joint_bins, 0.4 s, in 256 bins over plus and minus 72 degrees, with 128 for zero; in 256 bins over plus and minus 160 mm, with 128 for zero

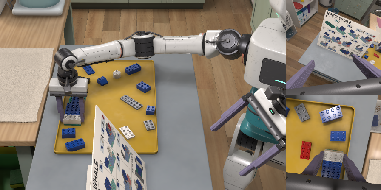R joints 44 74 -26 55 -111 99 -55, 383 -690 29, -1 0 -100, 47 -88 0, 62. L joints 108 21 -75 86 96 -73 43, 541 -53 323, 38 -53 -76, -51 -81 30, 128. Torso joints 342. Base. Camera 1401 172 1185, -68 -38 -62, -49 87 1

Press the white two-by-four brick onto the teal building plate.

131 127 128 128 126 130 128 104 128 128 128 128 128 128 128 255 128 128 128 128
